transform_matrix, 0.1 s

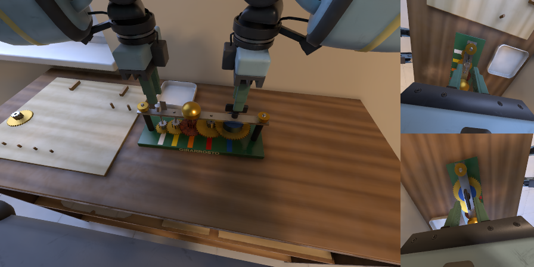R 509 -26 955, 0 0 -100, -100 -5 0, 30. L 500 166 954, 1 -1 -100, 100 5 1, 24. Base. Head 9 52. Camera 220 12 1195, 60 10 -79, 16 -99 0
right matrix: 0.048 -0.999 -0.004 0.509 -0.999 -0.048 0.003 -0.026 -0.003 0.004 -1.000 0.955; gripper: 0.030
left matrix: -0.047 0.999 0.008 0.500 0.999 0.047 -0.006 0.166 -0.007 0.007 -1.000 0.954; gripper: 0.024
base: 0.000 0.000 0.000
head: 0.163 0.915

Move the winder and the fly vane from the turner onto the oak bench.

right matrix: 0.047 -0.999 -0.004 0.508 -0.999 -0.047 0.003 -0.026 -0.003 0.004 -1.000 0.941
left matrix: -0.038 0.999 0.008 0.500 0.999 0.038 -0.006 0.166 -0.007 0.007 -1.000 0.939
head: 0.161 0.915
